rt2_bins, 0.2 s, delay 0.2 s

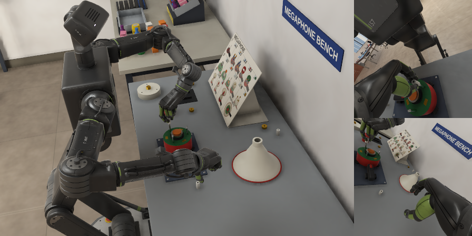R 362 -378 200, 15 16 -98, 69 69 22, 51, tips 15 13 125, 24 80 126, 6 79 125, -10 40 66, -22 39 59. L 298 36 142, -6 -3 -100, 94 34 -7, 6, tips 15 -36 124, 24 -57 126, 6 -57 125, -10 -42 56, -22 -42 51. Base. Camera 166 -1356 1163, 10 80 -59, 98 -18 -8

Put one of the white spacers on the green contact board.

0 128 128 128 128 128 128 119 128 128 128 128 128 128 128 128 128 128 128 128 128 128 128 128 128 124 128 128 128 255 128 128 128 128 128 128 128 128 128 128 128 128 128 128 128 128 128 128
